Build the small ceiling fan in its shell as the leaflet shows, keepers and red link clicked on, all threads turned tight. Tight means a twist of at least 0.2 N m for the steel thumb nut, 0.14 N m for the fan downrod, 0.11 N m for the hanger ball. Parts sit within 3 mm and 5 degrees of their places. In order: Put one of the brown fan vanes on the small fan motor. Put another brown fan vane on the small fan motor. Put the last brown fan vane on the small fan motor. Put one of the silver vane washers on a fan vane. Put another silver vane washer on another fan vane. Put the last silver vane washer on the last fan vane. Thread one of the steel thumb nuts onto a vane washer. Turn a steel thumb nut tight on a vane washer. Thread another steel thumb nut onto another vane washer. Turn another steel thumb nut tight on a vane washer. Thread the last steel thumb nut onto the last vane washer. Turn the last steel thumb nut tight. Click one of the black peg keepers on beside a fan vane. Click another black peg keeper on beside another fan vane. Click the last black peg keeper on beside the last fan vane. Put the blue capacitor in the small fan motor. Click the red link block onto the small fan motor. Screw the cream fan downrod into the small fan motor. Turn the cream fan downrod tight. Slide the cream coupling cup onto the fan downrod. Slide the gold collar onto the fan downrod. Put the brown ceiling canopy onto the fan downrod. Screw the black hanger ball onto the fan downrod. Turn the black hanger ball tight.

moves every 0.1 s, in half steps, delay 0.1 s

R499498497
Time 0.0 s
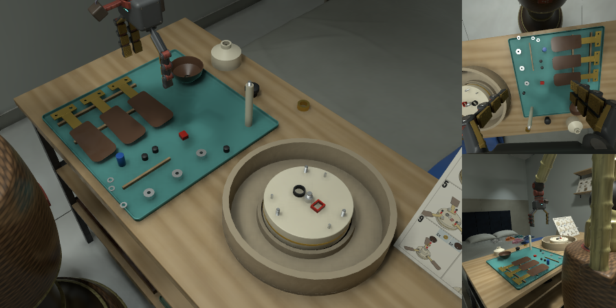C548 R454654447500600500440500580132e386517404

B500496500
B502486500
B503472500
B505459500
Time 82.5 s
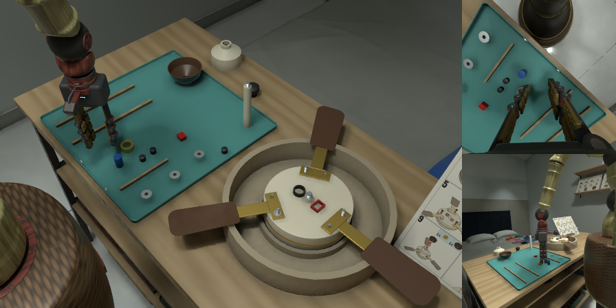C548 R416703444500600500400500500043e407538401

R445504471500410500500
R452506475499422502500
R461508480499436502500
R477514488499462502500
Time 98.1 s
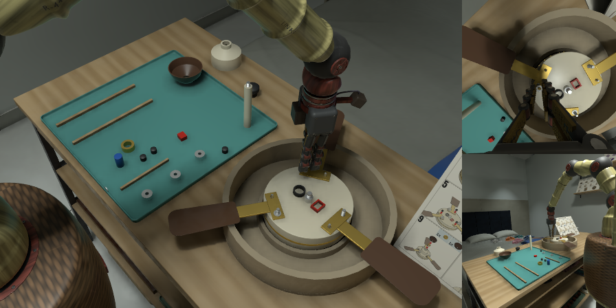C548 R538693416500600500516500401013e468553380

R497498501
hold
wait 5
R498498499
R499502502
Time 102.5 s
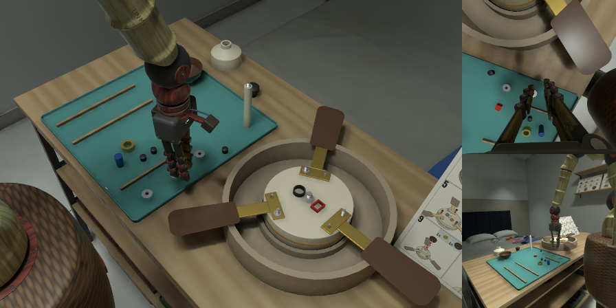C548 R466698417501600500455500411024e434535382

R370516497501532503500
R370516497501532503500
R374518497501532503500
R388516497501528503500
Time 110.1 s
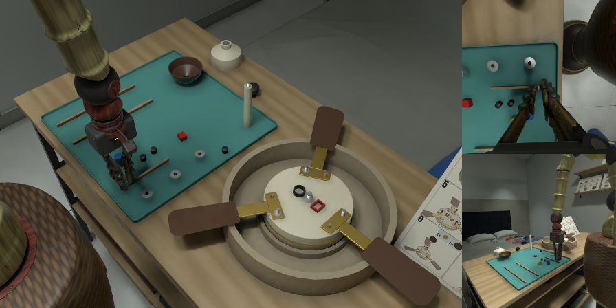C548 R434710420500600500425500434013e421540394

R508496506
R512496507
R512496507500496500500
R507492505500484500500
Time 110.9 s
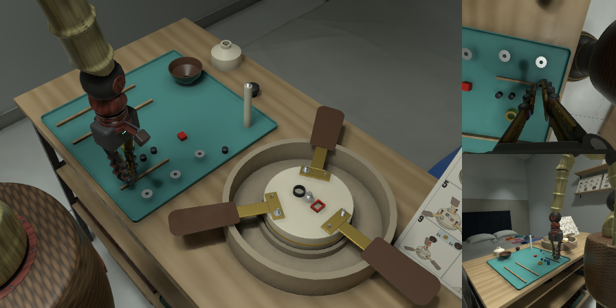C548 R436709421499600500449500414013e421539393

R499496497501400498500
R497496497500398500500
R498496495500400500500
R499496497500410500500
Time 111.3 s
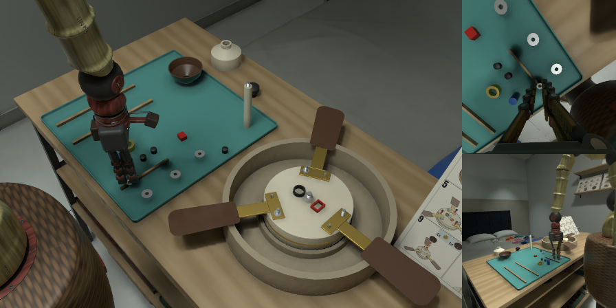C548 R436709421500600500518500402013e421539393

R499496497500424500500
R499496497500446500500
R499496497500464500500
R499496497500482500500
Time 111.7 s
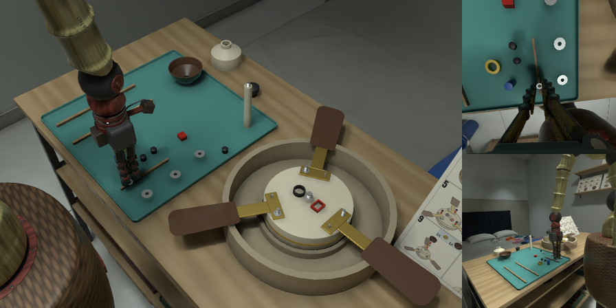C548 R436708421500600499562500422013e421539393

hold
hold
R499498497502500501510
hold
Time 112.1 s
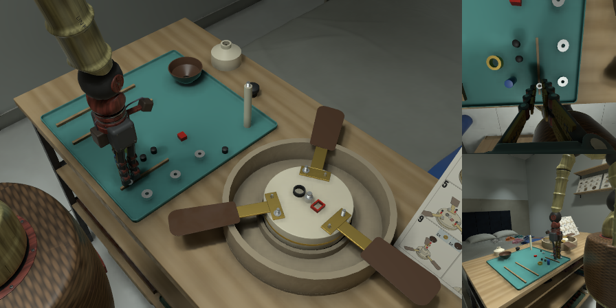C548 R436708421500600499566500425013e421539393

hold
hold
hold
hold
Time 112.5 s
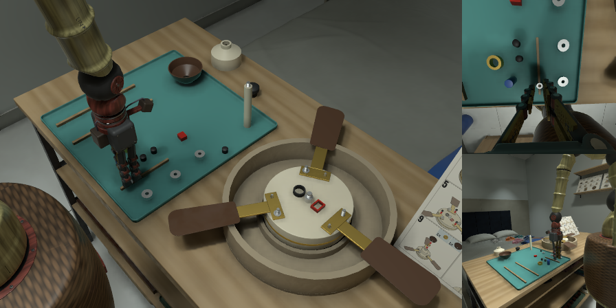C548 R435708421500600500566500425023e421539393

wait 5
R500508496
R501518494
R501520494
R502514496
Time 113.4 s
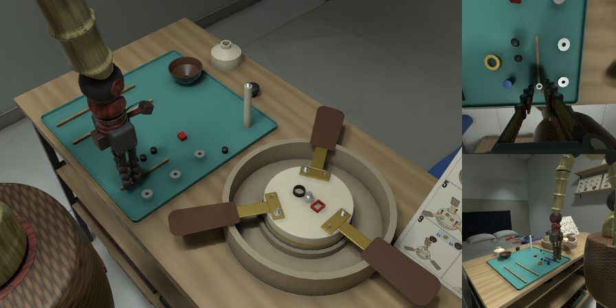C548 R436710421500600500566500425023e422541394

R500508496
hold
R499496497501500498500
hold
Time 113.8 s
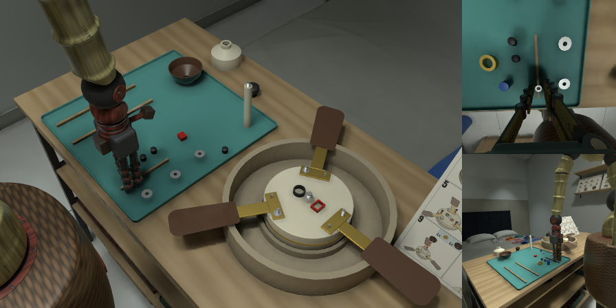C548 R436713420499600500566500425023e423543396

hold
R499498497500502500477
hold
R499498497500500500500
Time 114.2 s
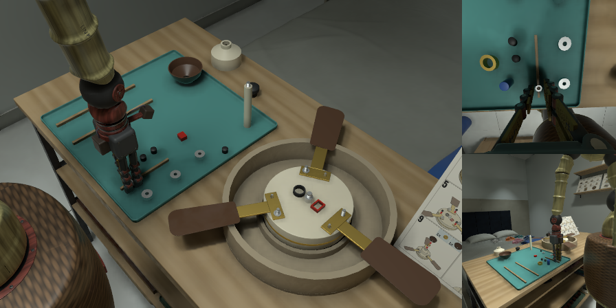C548 R436713420500600500566500425023e422542396

R501496498
hold
hold
hold
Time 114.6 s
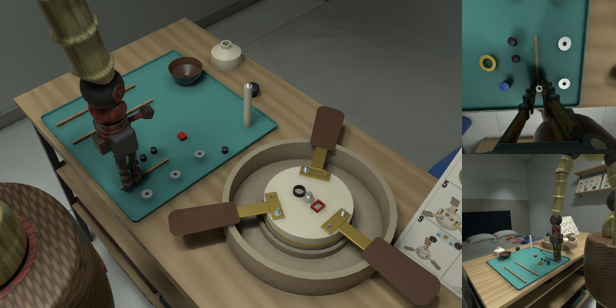C548 R436713421500600500566500425013e422542396

hold
hold
hold
R502472496
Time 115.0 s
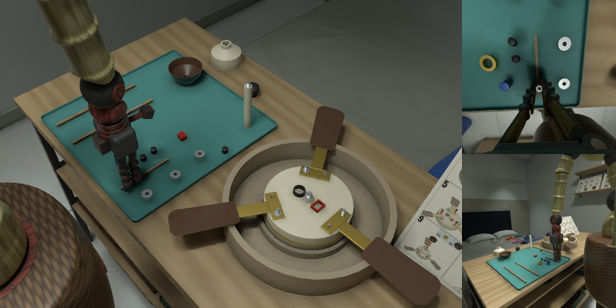C548 R436713421500600500566500425013e422542396

R509444495500502500500
R541424485500508500500
R579424474500514500500
R613444467499520502500
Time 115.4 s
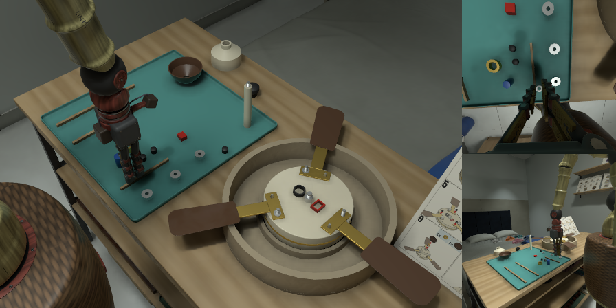C548 R441702419500600500563500422013e421536388

R631468461498524499500
R638484460498526499500
R636484459497526497500
R637484458497526497500
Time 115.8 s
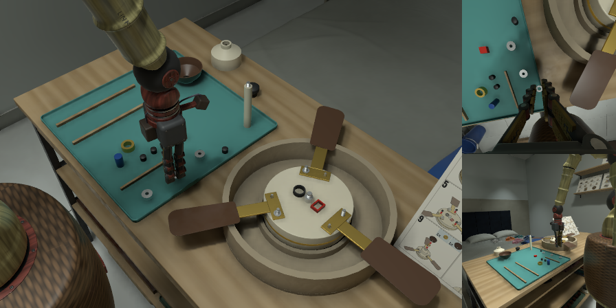C548 R467696412499600501549501413013e431533379

R637484458499526497500
R637484458499526497500
R637484458499524497500
R637484458499524497500
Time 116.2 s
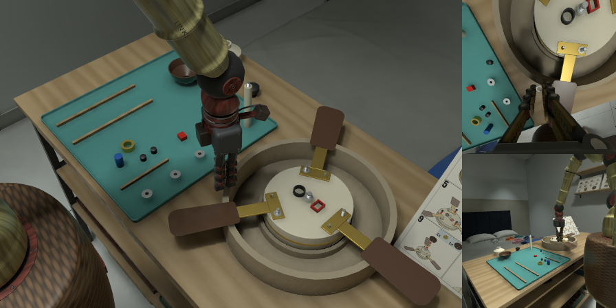C548 R495693404499600500533501405013e444535374

R637484457498526499500
R639484458499526497500
R636484459499526497500
R636484459499526497500
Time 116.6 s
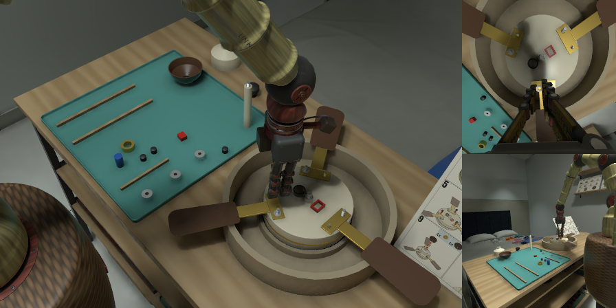C548 R523690396499600500515501401013e457540369

R633486460499524497500
R616496464499522497500
R594508471499518497500
R556522483499512497500
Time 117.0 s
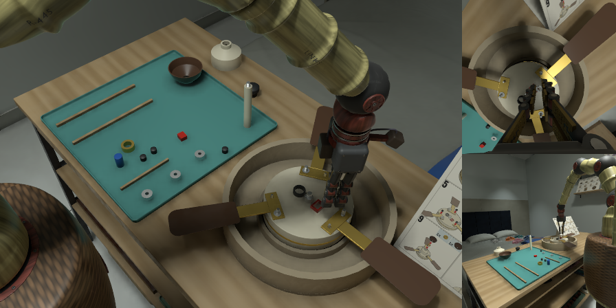C548 R549689388499600500499500400013e471549366

R520528494
R498520499
hold
hold
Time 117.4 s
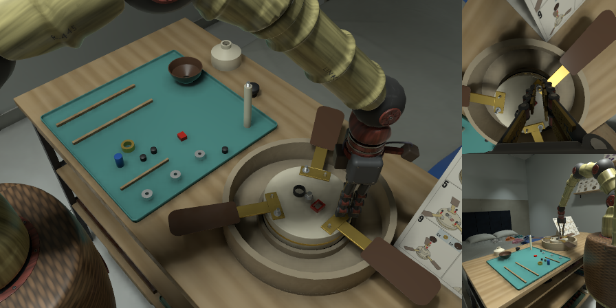C548 R554693386500600500495500400013e476555365

hold
hold
hold
R497496503
R496496505
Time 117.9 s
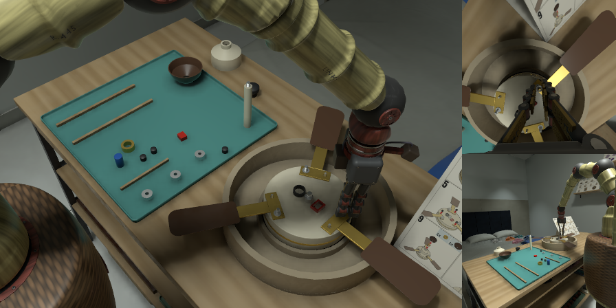C548 R554693386500600500495500400013e477555365

hold
hold
hold
hold
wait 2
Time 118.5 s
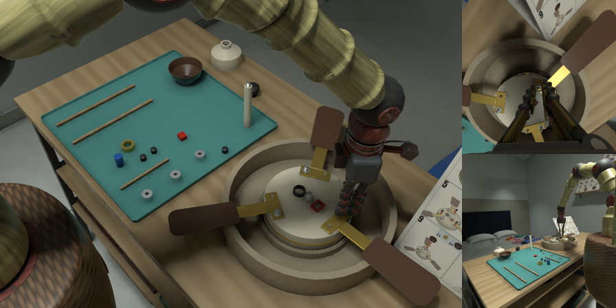C548 R554693387500600500495500400013e476555365

R497498501
R498500504
R498502504
R497500501
R496502498
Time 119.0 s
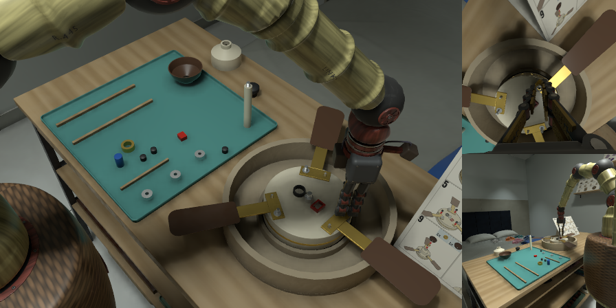C548 R554694387500600500495500400013e477555366

R496504498
R497508501
R497510501
R498512499
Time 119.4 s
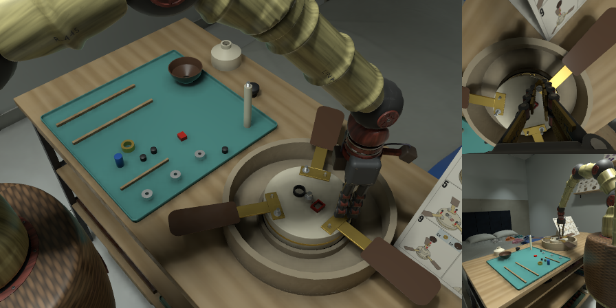C548 R554696387500600500495500400013e477556366

R498510499
hold
hold
hold
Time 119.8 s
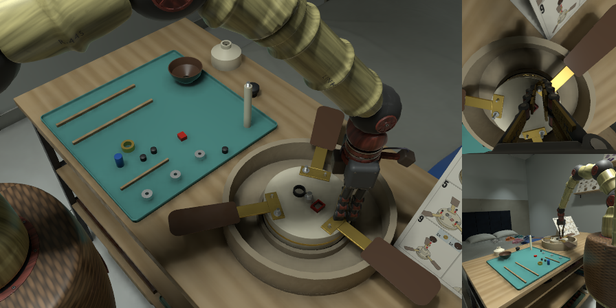C548 R554698387500600500495500400013e478558366

hold
R498496499500500500511
hold
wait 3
R497496501
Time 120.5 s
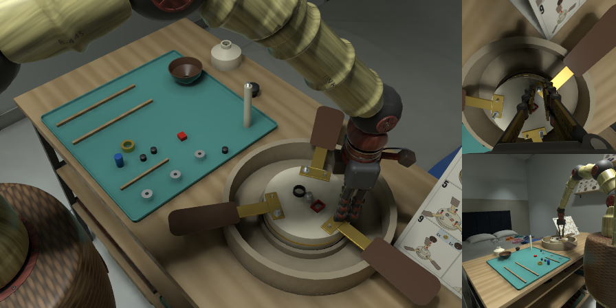C548 R554698387500600500495500400021e478558366

hold
hold
R496474500500500500511
R491452505
R463444525
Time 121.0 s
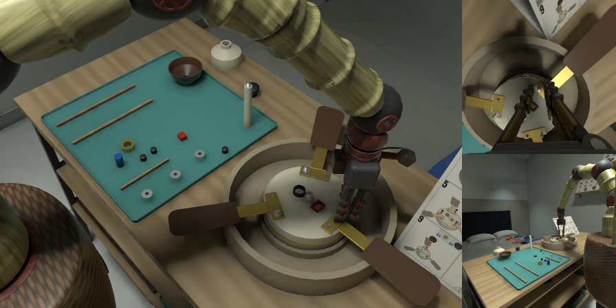C548 R554697387500600500495500400024e478557366

R426458548500498500500
R401480566
R393494575
R388506575
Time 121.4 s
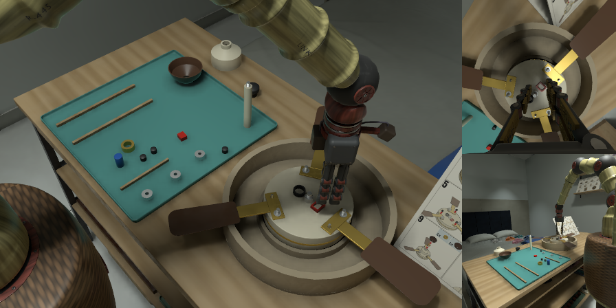C548 R542688396501600500496500400035e468547369

R390506576
R389506573501498503500
R389504573
R388504575502498501500
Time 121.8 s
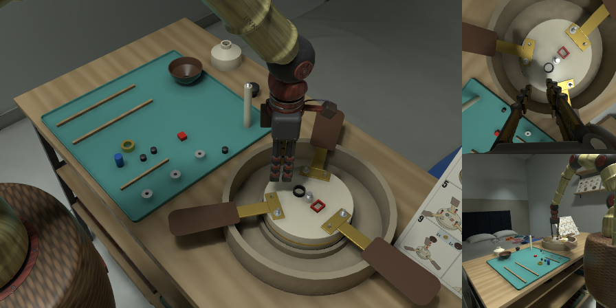C548 R519690412500600500496500400035e457542377

R388504575
R388506575
R392508572501498503500
R398514569
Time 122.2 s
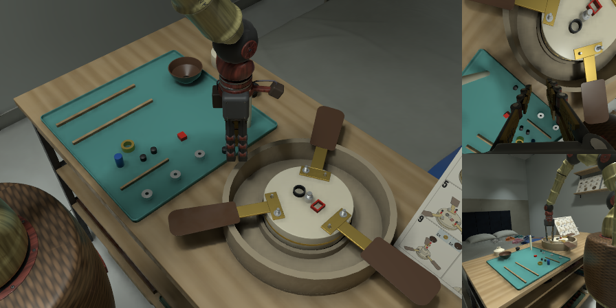C548 R496691427501600500497500400035e445540385

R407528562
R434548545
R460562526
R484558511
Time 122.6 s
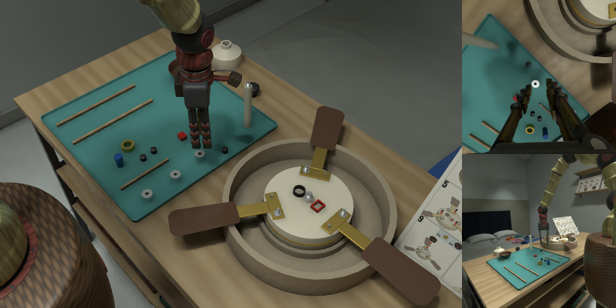C548 R478697440501600499498499400035e438542394

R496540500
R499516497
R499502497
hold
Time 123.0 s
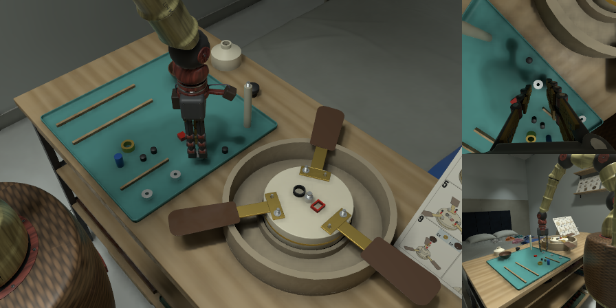C548 R476707442500600499498499400035e441548399

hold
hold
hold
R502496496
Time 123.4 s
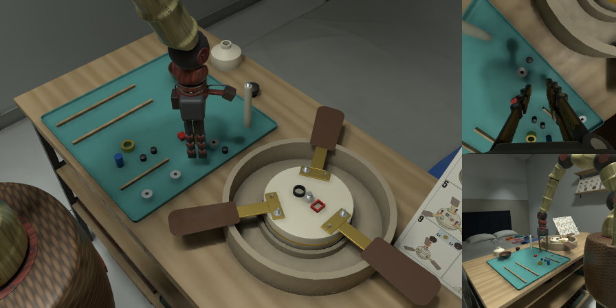C548 R476707442500600500498500400035e441548399

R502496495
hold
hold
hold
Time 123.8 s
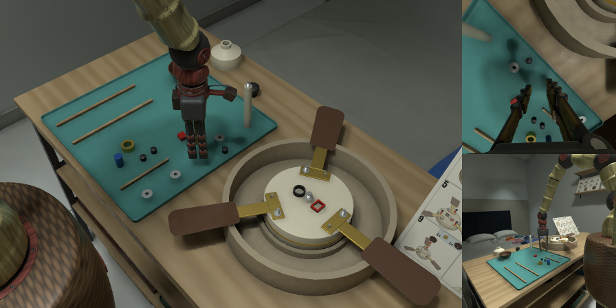C548 R476707441500600500498500400035e441548399

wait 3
R510494511
R522490525
R538486543
R546484553
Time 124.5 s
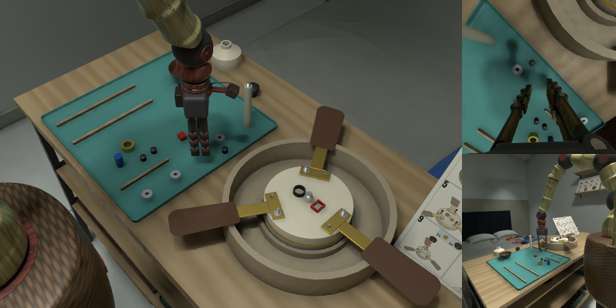C548 R478706444500600500498500400035e442548400

R546486553
R538494543
R521506522
R508512508
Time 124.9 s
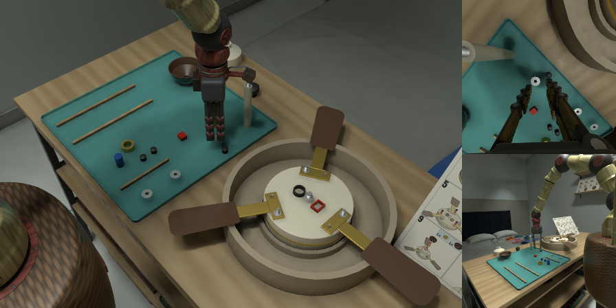C548 R487705455499600499498499400035e445553404

hold
R499502497
hold
hold
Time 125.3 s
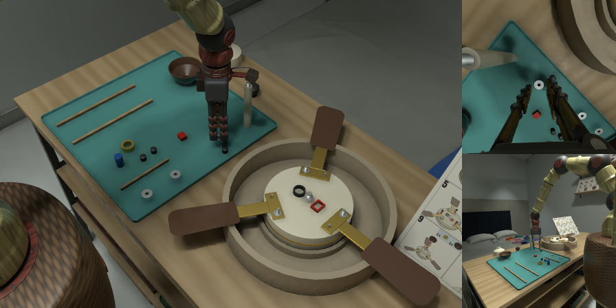C548 R488707456500600500498500400035e446555405

hold
hold
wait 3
R499494497500510500500
R499492497500522500500
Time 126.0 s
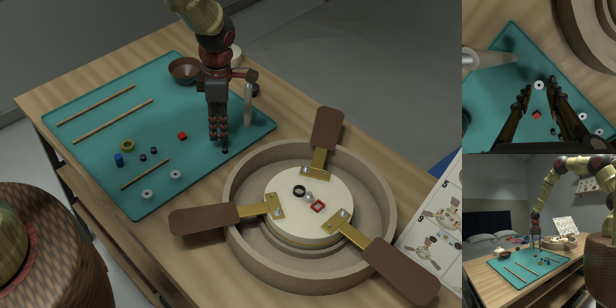C548 R488707456500600500498500400035e447555405

R501488498500538500500
R501488498500550500500
R499486497500558500500
R499486497500558500500
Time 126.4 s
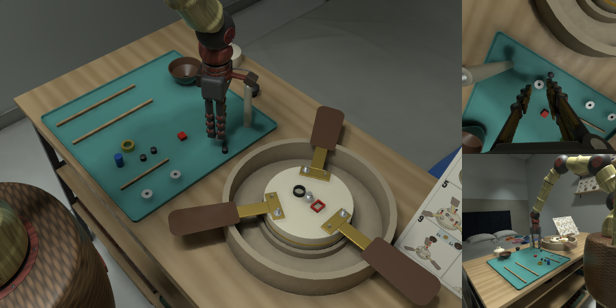C548 R489705456500600500469500405035e446554405

R499488497500552500500
R499492497500544500500
R499506497500528500500
R501516498
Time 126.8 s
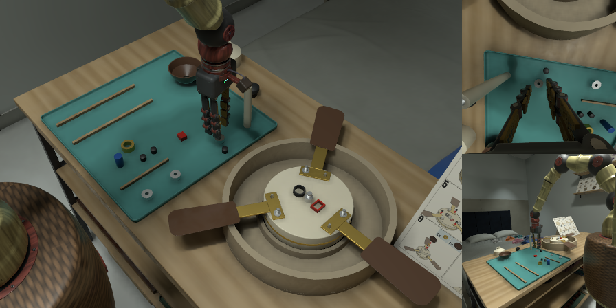C548 R488704456500600500438500422035e446553405

R500516496500502500500
hold
hold
hold
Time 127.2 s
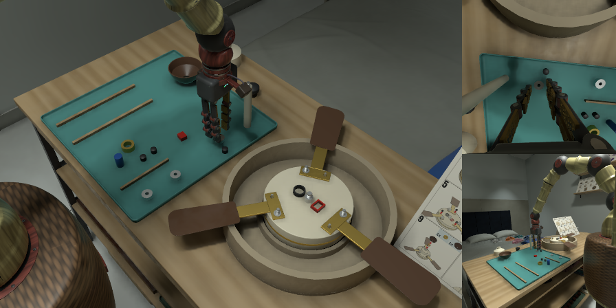C548 R489707456500600499436500423035e446555406

hold
hold
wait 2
R500512500
R500526500
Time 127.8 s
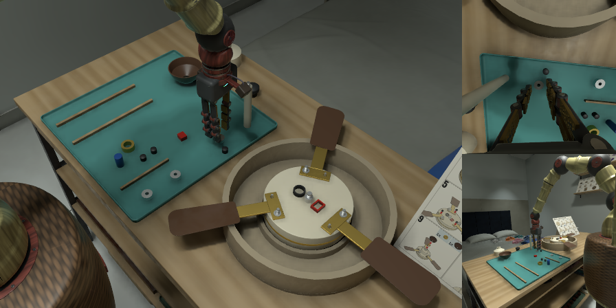C548 R489707456500600500436500423035e446555405

R499532497
R501522498
R499510497
hold
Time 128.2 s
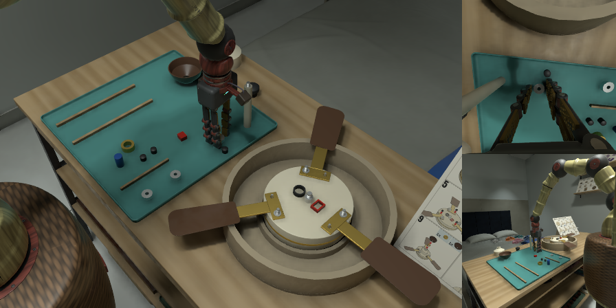C548 R489713456500600499436499423035e448559408

R499496497
hold
R501498498502500501465
R501496498
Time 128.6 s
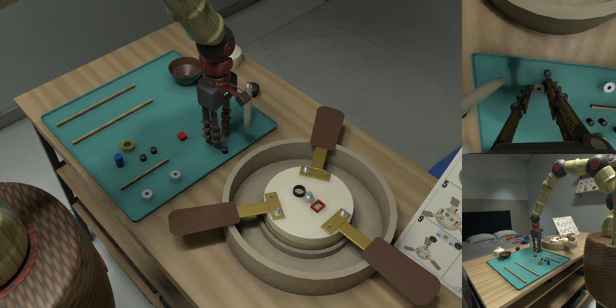C548 R488713456500600500436500423035e448559408

hold
hold
hold
hold
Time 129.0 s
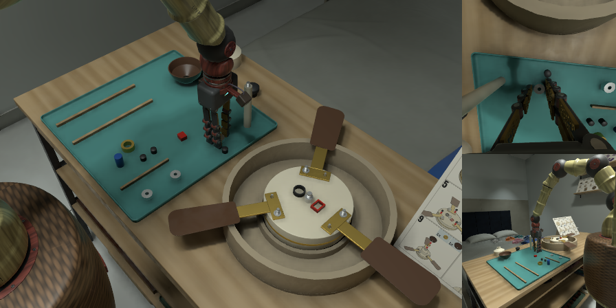C548 R489713456500600500436500423029e448559408

hold
hold
hold
hold
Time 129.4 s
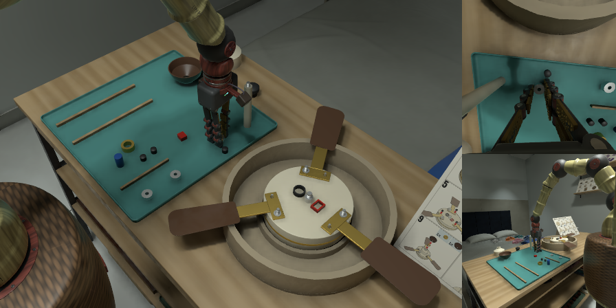C548 R489713456500600500436500423023e448559408

R499474497
R503450493
R519420478500494500500
R536412457498488499500
